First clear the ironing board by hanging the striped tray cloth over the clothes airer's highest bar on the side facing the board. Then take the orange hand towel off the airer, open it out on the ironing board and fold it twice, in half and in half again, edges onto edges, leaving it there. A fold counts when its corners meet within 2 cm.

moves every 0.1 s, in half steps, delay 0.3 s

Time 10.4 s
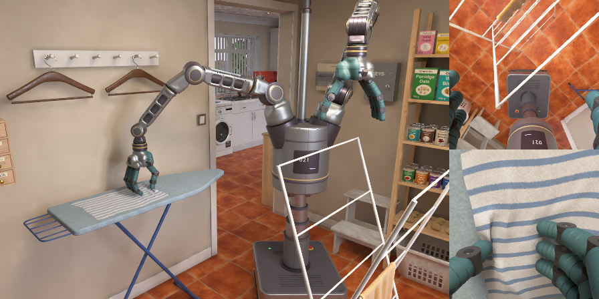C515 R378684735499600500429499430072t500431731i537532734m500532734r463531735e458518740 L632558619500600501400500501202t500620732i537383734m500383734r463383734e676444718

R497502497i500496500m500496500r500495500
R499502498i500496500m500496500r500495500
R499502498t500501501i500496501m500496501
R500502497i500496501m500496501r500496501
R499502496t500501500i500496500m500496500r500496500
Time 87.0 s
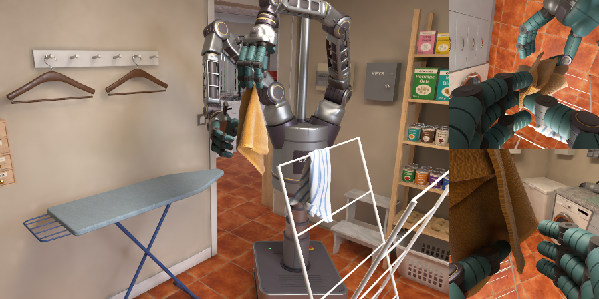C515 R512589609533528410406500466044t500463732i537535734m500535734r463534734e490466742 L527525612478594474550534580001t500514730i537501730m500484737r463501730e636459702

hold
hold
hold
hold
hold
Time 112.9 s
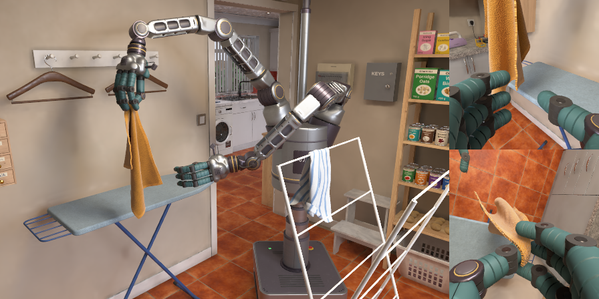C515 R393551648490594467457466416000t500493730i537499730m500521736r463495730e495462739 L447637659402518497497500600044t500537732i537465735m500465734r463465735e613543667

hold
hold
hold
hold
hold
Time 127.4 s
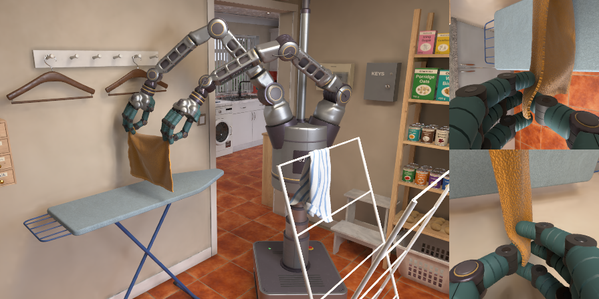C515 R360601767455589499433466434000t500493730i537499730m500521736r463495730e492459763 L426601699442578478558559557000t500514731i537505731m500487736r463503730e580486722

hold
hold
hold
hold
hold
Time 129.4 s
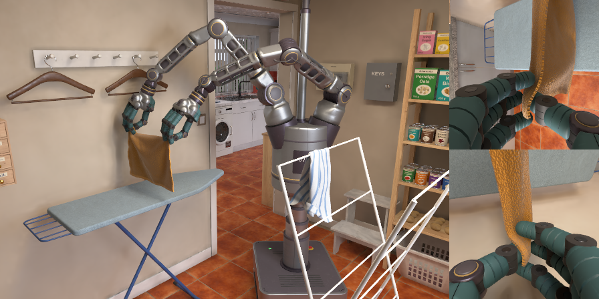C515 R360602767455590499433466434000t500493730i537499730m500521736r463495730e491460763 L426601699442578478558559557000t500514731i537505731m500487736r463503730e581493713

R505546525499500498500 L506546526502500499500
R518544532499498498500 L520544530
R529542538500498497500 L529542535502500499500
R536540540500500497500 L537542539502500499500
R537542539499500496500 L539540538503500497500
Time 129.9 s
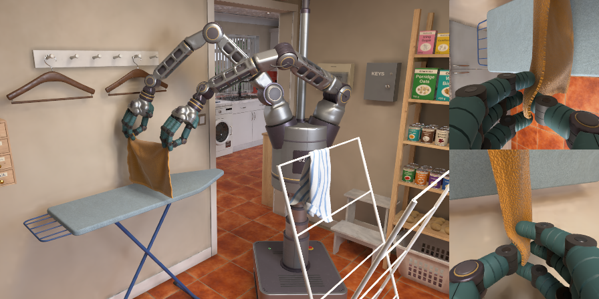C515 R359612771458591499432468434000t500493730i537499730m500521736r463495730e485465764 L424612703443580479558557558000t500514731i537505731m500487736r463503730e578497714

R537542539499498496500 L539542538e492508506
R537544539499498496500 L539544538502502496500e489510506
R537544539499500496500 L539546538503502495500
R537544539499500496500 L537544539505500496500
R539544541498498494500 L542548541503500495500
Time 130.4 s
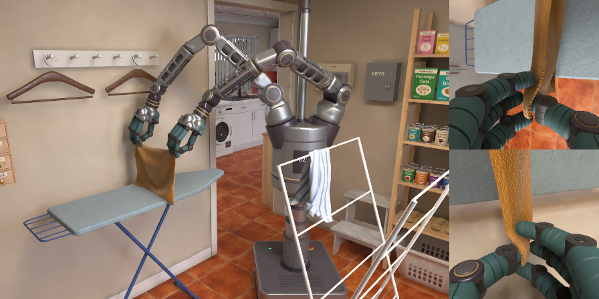C515 R368626782461592498432470433000t500493730i537499730m500521736r463495730e482468772 L434625713444580480559555559000t500514731i537505731m500487736r463503730e577494719

R539546541498498494500 L542548541503500495500
R540546542498498494500 L542546538
R539546538498498494500 L540546539502500496500
R539544541498500494500 L542546538503500495500
R539546541498500494500 L540548539
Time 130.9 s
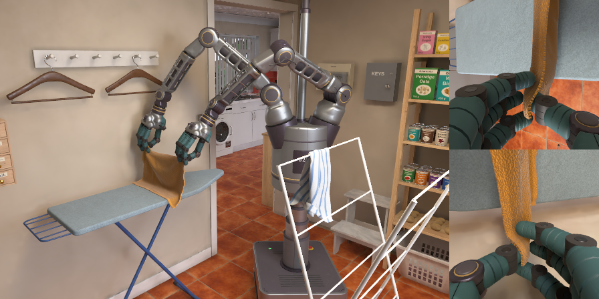C515 R376637790465594497432472432000t500493730i537499730m500521736r463495730e480470779 L442637722446582483560552560000t500514731i537505731m500487736r463503730e575493723

R537546539498498494500 L541548537505500496500e485522504
R536546540498498494500 L540548539e486526499
R536544538 L538544534502500496500
R532538533497500497500 L535540533502500496500
R530534530499500496500 L533536527502500496500
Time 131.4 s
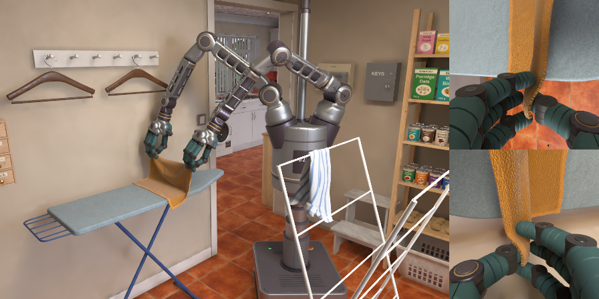C515 R386650800470595495431475432000t500493730i537499730m500521736r463495730e476476789 L452650732448584485562549562000t500514731i537505731m500487736r463503730e572494728

R529534528499498496500 L533538527503500497500
R530536527499498496500 L530536527503502497500
R530536530497500497500 L532536526e492536481
R529534528497500497500 L531536529503500497500e490538482
R530534530497500497500 L530536527e488536489
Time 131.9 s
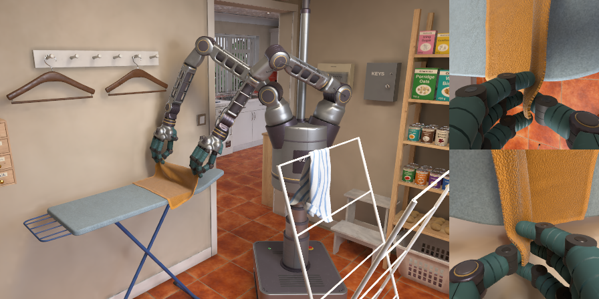C515 R395663809474596494431477431000t500493730i537499730m500521736r463495730e473483801 L461662740450586486563546563000t500514731i537505731m500487736r463503730e569500726

R529534528497500497500 L530536527e487532497
R528536531499500496500 L531538529502502499500
R529536528 L531536529503502497500
R529534528499498498500 L529536526
R527530527499498498500 L526532522
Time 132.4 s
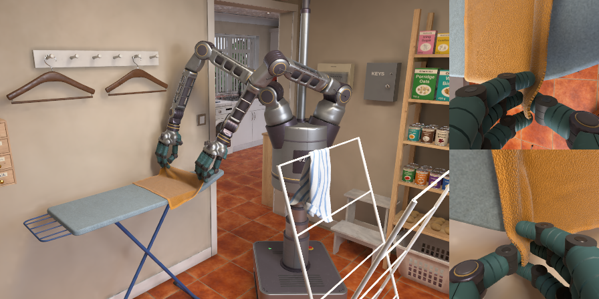C515 R402673816477597491430478432000t500493730i537499730m500521736r463495730e472490810 L468673747451587488563545563000t500514731i537505731m500487736r463503730e568508722

R522524523499500498500 L524526519502500499500
R516514513 L516514513
R509504505
L504500502
R503496500502500499500
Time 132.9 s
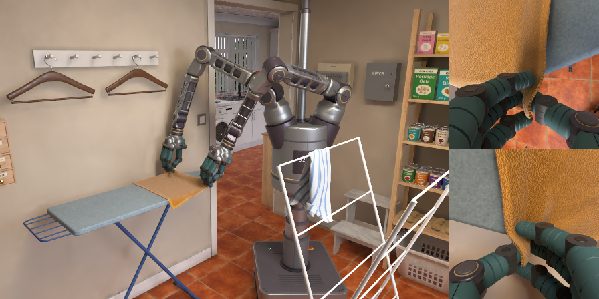C515 R407681822480597490431479431000t500493730i537499730m500521736r463495730e472495817 L474681753452587489564543564000t500514731i537505731m500487736r463503730e566515720

hold
hold
L503496500
hold
hold
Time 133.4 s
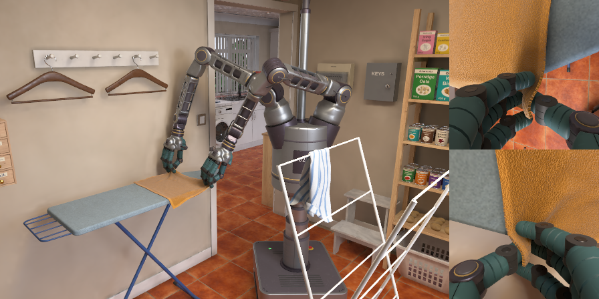C515 R408682823480598491430479431000t500493730i537499730m500521736r463495730e472495817 L475682754453587489564543564000t500514731i537505731m500487736r463503730e566516719

R502496499 L503498497
hold
R502496499
hold
hold
hold
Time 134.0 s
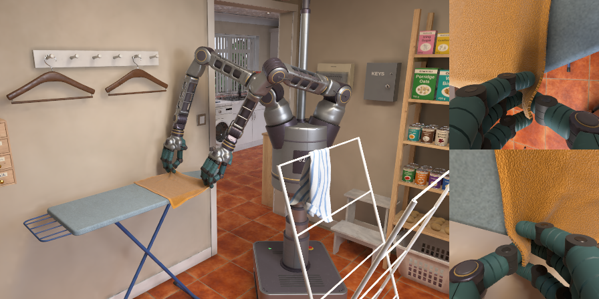C515 R408682822480598491430479431000t500493730i537499730m500521736r463495730e471495817 L475682753453588489564542564000t500514731i537505731m500487736r463503730e566516719

R497484497 L499484496503500497500e497484515
R492472491502500499500 L495472488505500496500e499468521
R486456483506500498500 L486456480506500492500e503450532
R481448477507500496500 L483448473508500491500e505446535
R473442470509500495500 L473440468508500491500e514462507
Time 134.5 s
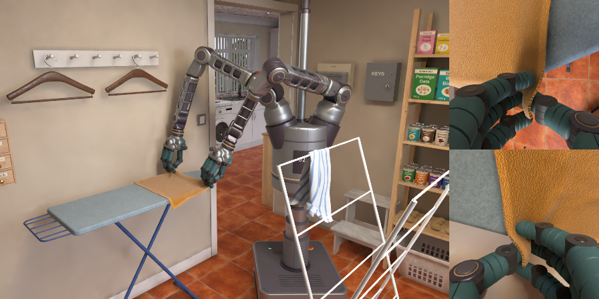C515 R408682822480598491430479431000t500493730i537499730m500521736r463495730e471495816 L475682753453588490565542564000t500514731i537505731m500487736r463503730e566514720

R469440469511500494500 L469440466508500491500e519486476
R465444461512500495500 L464444462508500491500e520508458
R460450458512500495500 L460450458509500492500
R455460454512500495500 L457460455508500494500
R451470450510500497500 L456474450508500494500
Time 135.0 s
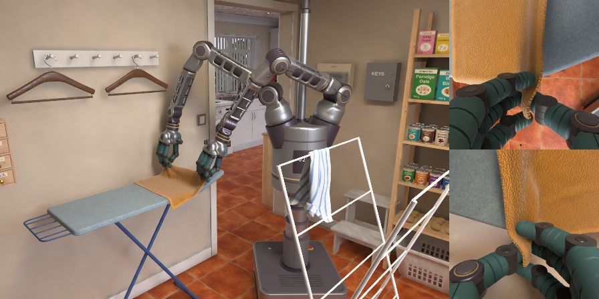C515 R402669816483598496430485430000t500493730i537499730m500521736r463495730e470486798 L469669747460591496567533566000t500514731i537505731m500487736r463503730e570503721

R448482447509500495500 L452486449506500495500
R448494447507500496500 L452494449505500496500
R448502450507500496500 L452504451504500499500
R453512453507500499500 L455512454
R458516459506500501500 L461518459500498503500
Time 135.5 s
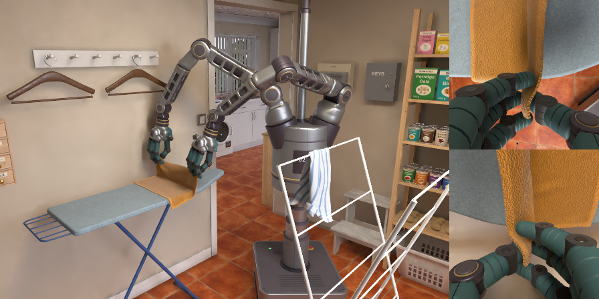C515 R389660803487599504429494430000t500493730i537499730m500521736r463495730e467488773 L456660733468595503570522568000t500514731i537505731m500487736r463503730e575518705

R468522467 L469520466498498501500
R474524475501500502500 L474526472
R477528478501500502500 L477530475
R478532477 L479534478
R478534477 L479536478497500505500e483556514
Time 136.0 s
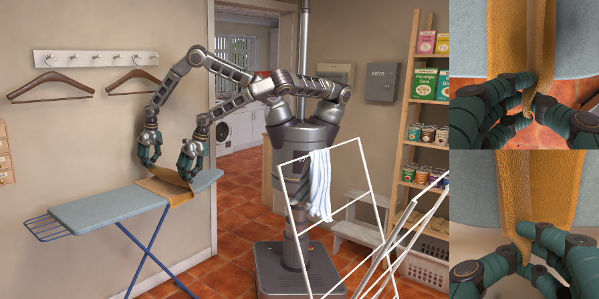C515 R378664792490599509429499430000t500493730i537499730m500521736r463495730e462496764 L446664723470595506570518569000t500514731i537505731m500487736r463503730e572531704

R478536479 L479538478e486560514
R479534478501500502500 L479536478e485558520
R482528481 L483528483e484552521
R486520486 L489522486
R493510495 L495512494
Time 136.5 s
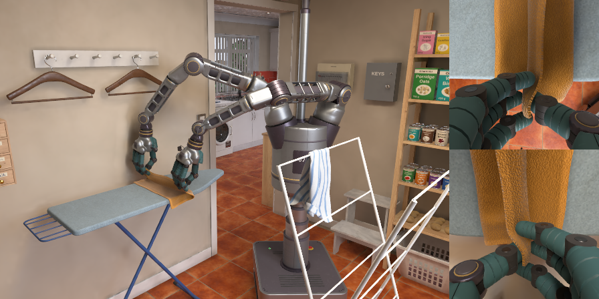C515 R371675785490599509429500430000t500493730i537499730m500521736r463495730e457510759 L438675716469595506570519569000t500514731i537505731m500487736r463503730e568547707

hold
hold
hold
L504496502498500501500
hold
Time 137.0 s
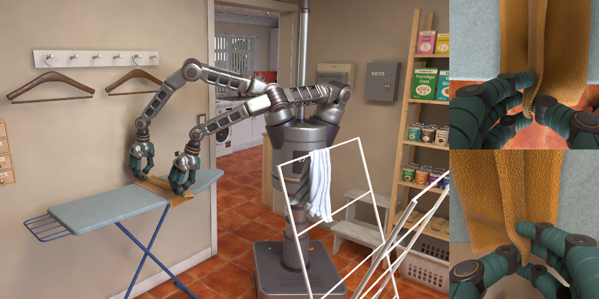C515 R368679782490599510429500430000t500493730i537499730m500521736r463495730e456514757 L436680713468595505570520569000t500514731i537505731m500487736r463503730e567551709

R500498500t500511494i500503501m500486495r500504501 Lt500487494i500497501m500514495r500497501
R499496498t500495498i500516503m500497497r500518503 L499494498t500501497i500483503m500500497r500483503
R497496497t500479501i500529504m500509498r500525503 L497494497t500516500i500476503m500486498r500477503
R496494495t500473502i500523502m500513499r500531503 L497494497t500522502i500469503m500486498r500472503
R496496495t500475502i500522501m500514500r500524502 L499496498t500520502i500477501m500481500r500477502
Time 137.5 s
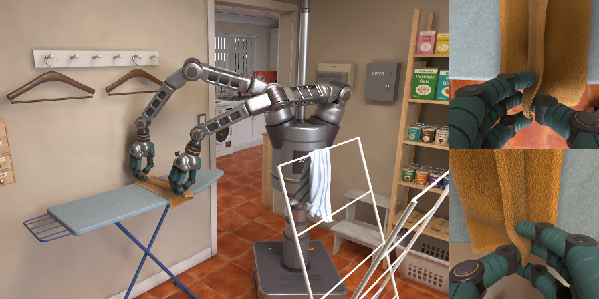C515 R368679782490599510429500430000t500493730i537501731m500521736r463497731e456514757 L436680713468595504569521569000t500514731i537502731m500487736r463501731e567551709

R496496495t500486501i500511501m500507500 L499496498t500511501i500485501m500489501
R497496497t500495500m500502500 L499496498t500504500i500494500
R497494497 L499496498
R497494497 L499494498
R497494497 L499494498
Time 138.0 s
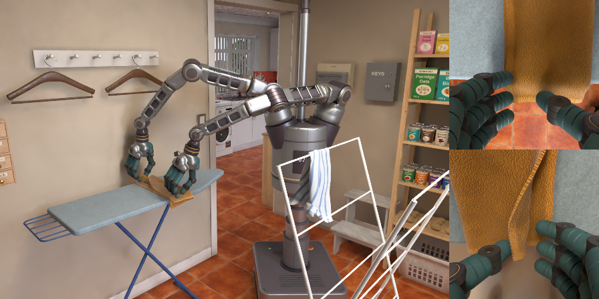C515 R366679781490599510429500430042t500464732i537533734m500534734r463533734e456515756 L434679712468595504570520569041t500536732i537468734m500467735r463467735e566552710

R497496497 L497494497
R495494497 L496496495498500501500
R491494492 L494494492498500504500
R486492486 L489492486498500507500
R483492480 L485490481498500510500
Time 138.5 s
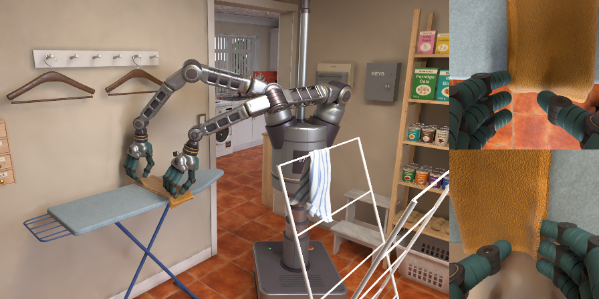C515 R365679779490599510429500430042t500464732i537534735m500534734r463534734e456516756 L433679711468595504570520569042t500536732i537467734m500466735r463466735e565554711

R481490480 L483490480498500510500
R483484480 L483484483498500510500
R486474480 L486474486496500508500
R493460482 L491460489
R501444489 L497444497500498500500
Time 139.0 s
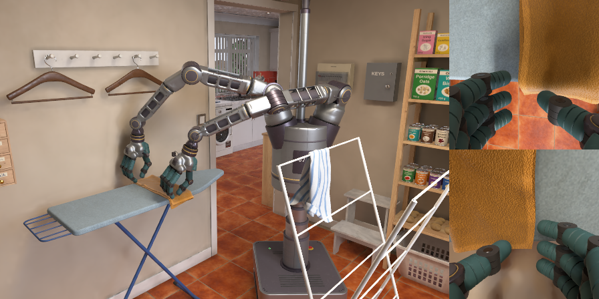C515 R360678775490599510429500430042t500464732i537534735m500534734r463534734e455519754 L428678706462593503568526568042t500536732i537467734m500466735r463466735e566555710

R509436492 L501434502500498497500
R511432494 L501430504502500496500
R512440495 L503438503
R507452496500500497500 L504452502502500496500e490502516
R506470498 L503470503e488510517
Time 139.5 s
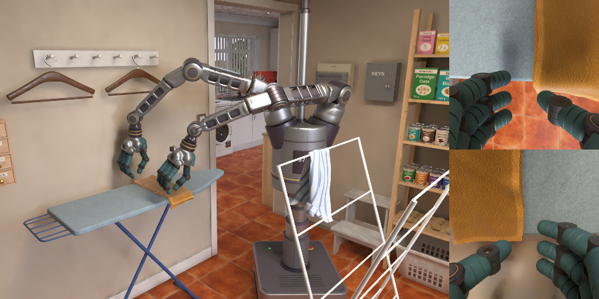C515 R359668771489599510429499430042t500464732i537534735m500534734r463534734e458512752 L426668704460592502567528569042t500536732i537466734m500466735r463466735e566549709

L503486503e486518517
R501494502 Le489516515
hold
hold
hold
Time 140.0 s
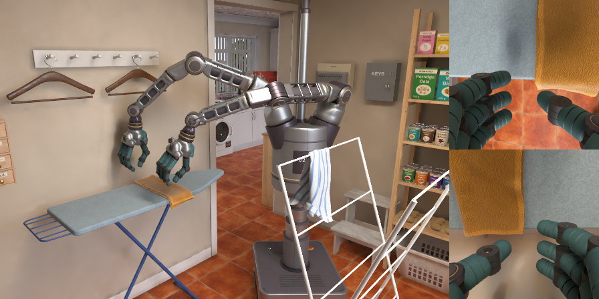C515 R361658770490599510429500430042t500464732i537534735m500534734r463534734e460505751 L426658704463593503568525569042t500536732i537466734m500466735r463466735e566545710

R503496503
L504494505
R504496505
hold
R503494503 L505496503
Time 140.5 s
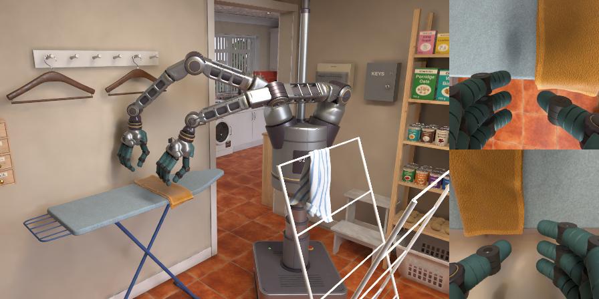C515 R361658770490599510429500430042t500464732i537534735m500534734r463534734e460505751 L426658704463593503568525569042t500536732i537466734m500466735r463466735e566544709

hold
Rt500497500i500503500m500503500r500503500 L506494501
R504496502t500491500i500509500m500508500r500508500 L512488498499500498500
R504494499501498502500t500486500i500514500m500513500r500513500 L521478491497498500500
R507492496503498500500i500511500 L533464483497496500500
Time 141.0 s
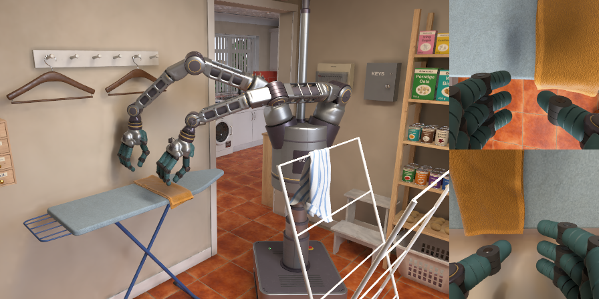C515 R361658770490599510429500430042t500464732i537534735m500534734r463534734e460505751 L426658704463593503568525569042t500536732i537466734m500466735r463466735e566544709

R511490494504496499500 L545450473497496500500
R515490493506496501500 L559438467497494497500e535450464
R515490493506496501500m500501500r500501500 L566430461497494497500
R515488490507496499500 L569424458498494494500
R514488491507494499500 L571422454498492494500
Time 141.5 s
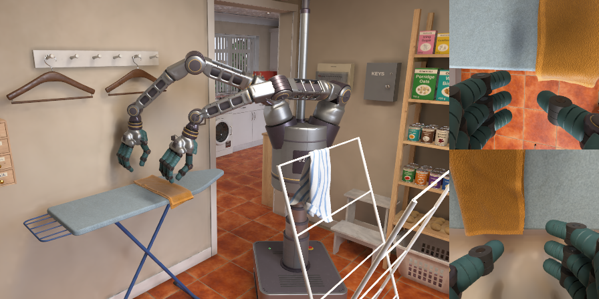C515 R362657769490599512430502428069t500450732i537548735m500547734r463547735e461503749 L434651699463593499566527570042t500536732i537466734m500466735r463466735e574530701

R514490491507494499500 L570424456498492494500
R515490493507496499500 L571424454496492493500
R515490490507496499500 L572424456496492493500e544450484
R514490489507496499500 L571422454495492494500e547452485
R517490489507494499500 L572424456498492494500
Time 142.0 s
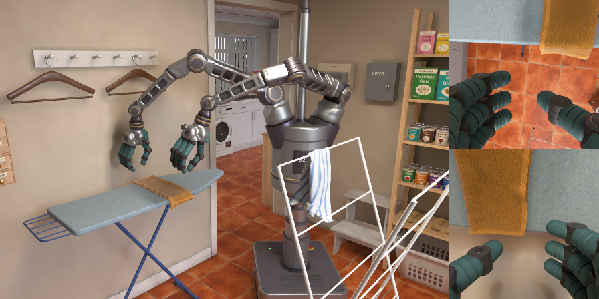C515 R364655767490598517433506426070t500450732i537548735m500548734r463548735e463501745 L450634688464593494561529573042t500536732i537466734m500466735r463466735e587513693

R518490488507494499500 L572424456498492494500
R523490487508494501500 L575426456498492491500
R523490484510492500500 L577426458498492491500
R529490479510492500500 L578428459499490493500
R531492477513492500500 L578430459501490494500e550466492
